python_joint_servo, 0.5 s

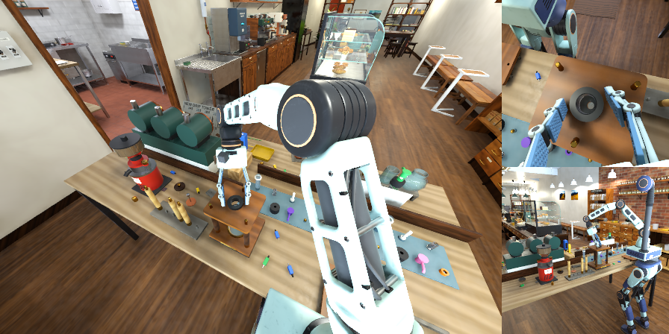R joints -41 39 13 81 3 88 23, 283 366 235, -43 -25 -87, -49 87 0, 70. Torso joints 384. Base. Head 25 44. Camera -6 170 724, 65 30 -69, 42 -91 0
arm.servo_j([-0.712, 0.681, 0.230, 1.411, 0.054, 1.543, 0.394])
arm.gripper.move(0.070)
torso.move(0.384)
base.move(0.000, 0.000, 0.000)
head.move(0.437, 0.768)

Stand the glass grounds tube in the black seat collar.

arm.servo_j([-0.658, 0.635, 0.213, 1.386, 0.074, 1.608, 0.397])
arm.gripper.move(0.076)
